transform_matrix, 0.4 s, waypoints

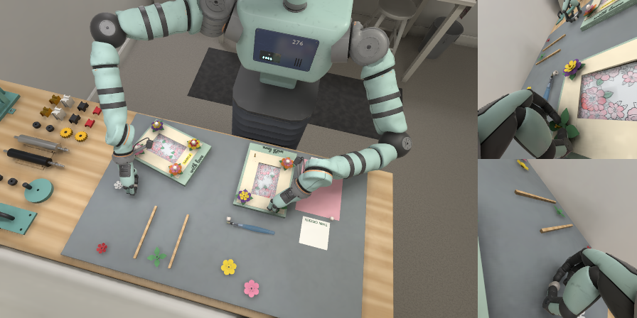R 536 -381 11, 0 0 -100, 97 25 0, 3, tips 15 26 92, 16 48 93, 6 36 63. L 487 97 33, 0 1 -100, -71 71 1, 5, tips 14 -25 91, 15 -48 93, 5 -37 55. Base. Camera 812 14 911, -46 -8 -88, -24 97 4
right matrix: -0.255 0.967 0.001 0.536 0.967 0.255 -0.002 -0.381 -0.002 0.001 -1.000 0.011; gripper: 0.003; thumb: 0.015 0.026 0.092; index: 0.016 0.048 0.093; middle: 0.006 0.036 0.063
left matrix: -0.705 -0.709 -0.001 0.487 -0.709 0.705 0.006 0.097 -0.003 0.005 -1.000 0.033; gripper: 0.005; thumb: 0.014 -0.025 0.091; index: 0.015 -0.048 0.093; middle: 0.005 -0.037 0.055
base: 0.000 0.000 0.000

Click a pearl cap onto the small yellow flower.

right matrix: -0.255 0.967 0.001 0.536 0.967 0.255 -0.002 -0.381 -0.002 0.000 -1.000 0.011; gripper: 0.000; thumb: 0.016 0.037 0.086; index: 0.017 0.037 0.086; middle: 0.006 0.036 0.060
left gripper: 0.000; thumb: 0.015 -0.030 0.089; index: 0.017 -0.042 0.090
